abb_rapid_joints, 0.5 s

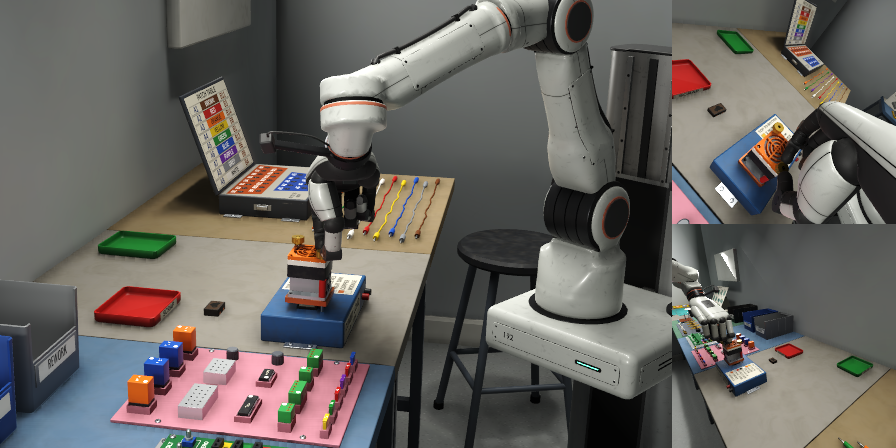R joints 4 16 93 -68 115 90, 532 -153 953, 0 0 -100, -62 -79 0, 1, tips 20 49 154, 26 82 156, 9 62 95, -14 58 85, -30 58 77. Torso joints 387. Base. Camera 1482 868 1434, -66 -69 -29, -73 69 1
MoveAbsJ [3.6,15.8,92.6,-68.2,115.0,90.4], vmax, fine, tool0;
g_MoveTo 1.5;
Set_thumb [19.8,49.2,154.3];
Set_index [26.1,82.3,156.3];
Set_middle [8.7,61.6,95.0];
Set_ring [-14.1,57.7,84.9];
Set_little [-30.3,57.6,76.5];
Set_torso [386.8];
Set_base [0.0,0.0,0.0];

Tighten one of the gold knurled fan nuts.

MoveAbsJ [8.2,26.1,78.4,-71.0,139.3,97.5], vmax, fine, tool0;
g_MoveTo 0.0;
Set_thumb [30.2,78.4,137.7];
Set_index [31.3,56.6,140.0];
Set_middle [9.3,63.2,90.0];
Set_ring [-14.0,60.4,79.8];
Set_little [-30.5,59.2,72.5];
